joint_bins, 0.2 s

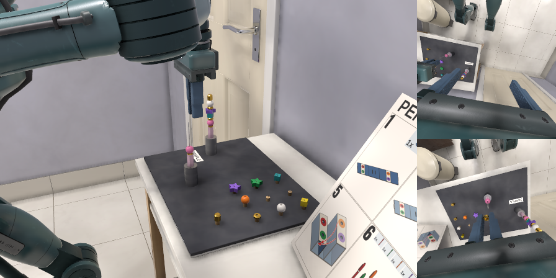R joints 100 25 -96 97 -81 88 -111, 452 -68 943, 0 0 -100, -4 100 0, 13. L joints 134 40 -103 103 -54 99 -118, 384 161 1130, 0 0 -100, 0 100 0, 110. Torso joints 335. Base. Camera 261 -740 1210, 28 86 -43, 95 -32 -3

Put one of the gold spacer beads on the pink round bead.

128 127 128 133 128 128 134 22 128 128 128 128 128 128 128 255 128 128 128 128
